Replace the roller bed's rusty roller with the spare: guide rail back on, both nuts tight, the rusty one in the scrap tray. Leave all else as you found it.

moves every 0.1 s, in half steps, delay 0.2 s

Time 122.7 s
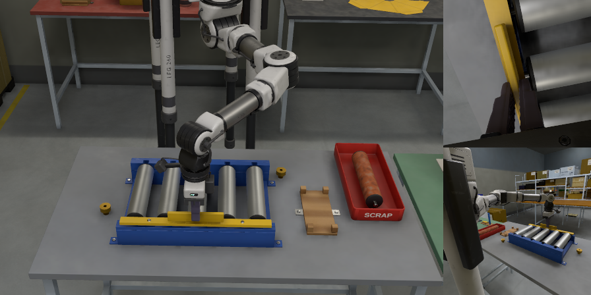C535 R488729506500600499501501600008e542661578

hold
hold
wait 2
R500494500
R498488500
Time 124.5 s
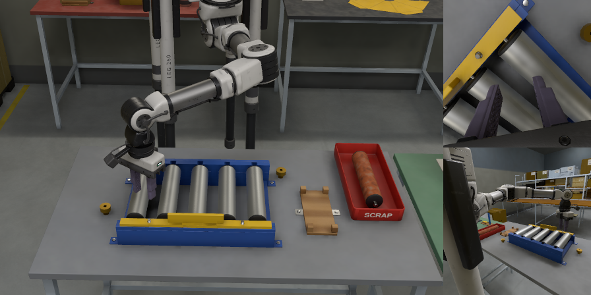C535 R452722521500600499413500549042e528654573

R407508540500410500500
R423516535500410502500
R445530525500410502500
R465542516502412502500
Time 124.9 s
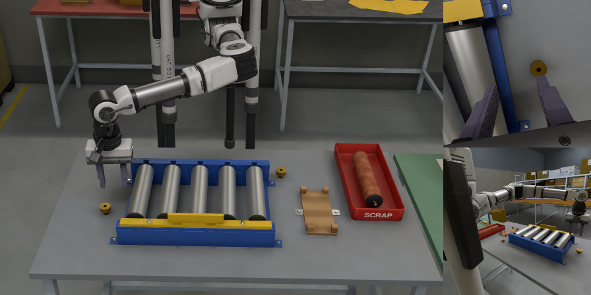C535 R432722530501600499401500486045e513653570

R482548509502422500500
R493546503500436500500
R500532500500454500500
R500520500500472500500
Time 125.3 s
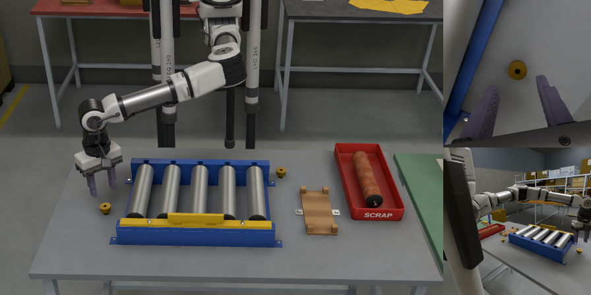C535 R425732533500600500430500429045e506656569

R500510500500486500500
hold
hold
hold
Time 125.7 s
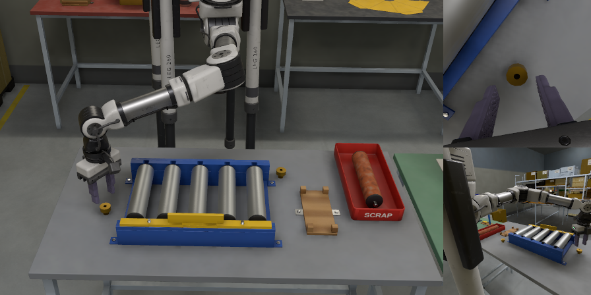C535 R425735533500600500440500420045e505657569

R500502500
R500508500
R500516500
R500522500500500500497
R500530500
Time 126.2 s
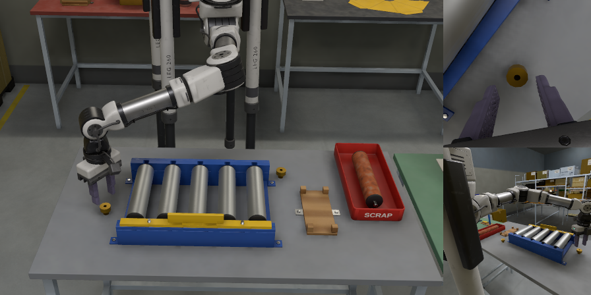C535 R425736533500600500440500420045e505657569

R500534500500498500496
R500532500
R500528500
R500518498
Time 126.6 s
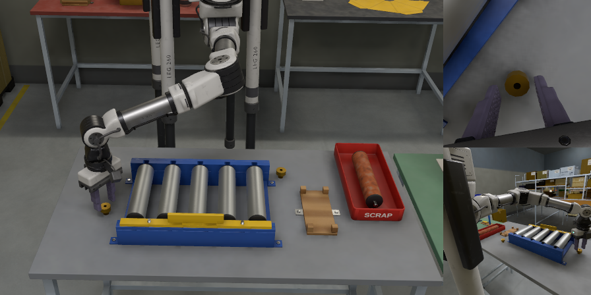C535 R425743533500600500440500420041e505660569

R500512500
hold
hold
R500500500500500502460
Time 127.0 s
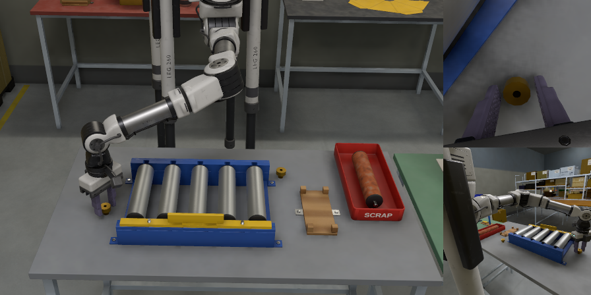C535 R425746533500600500441500420041e504663569

hold
R500500500500500500500
hold
hold
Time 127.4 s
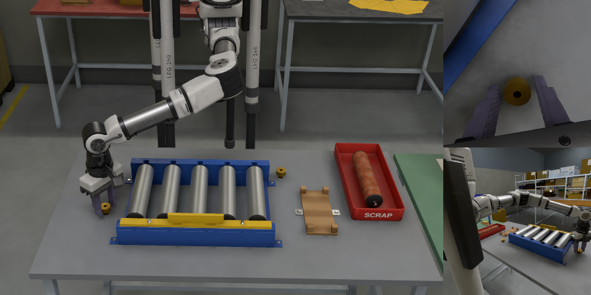C535 R425746533500600500440500420041e505663569

hold
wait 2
R500492500
R500480500500498500500
R500462500500492500500
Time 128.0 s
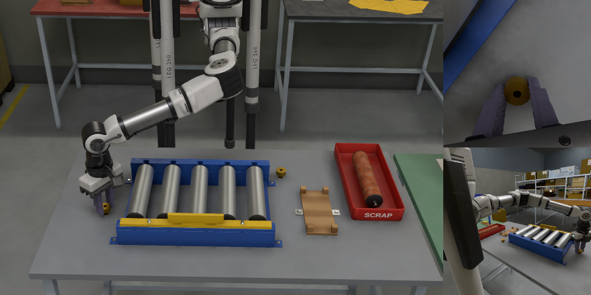C535 R425746533500600500440500420027e504663569

R502446500500486500500e508476501
R500430498500476500500e509466504
R502422498500466500500e508464503
R507420493500460500500e509456506
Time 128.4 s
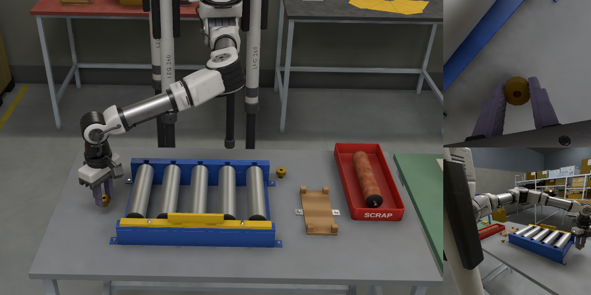C535 R425737533500600500447500415027e505659569

R517426487500456500500e511458506
R533442473500454500500
R550462458500454500500
R567482445500454500500
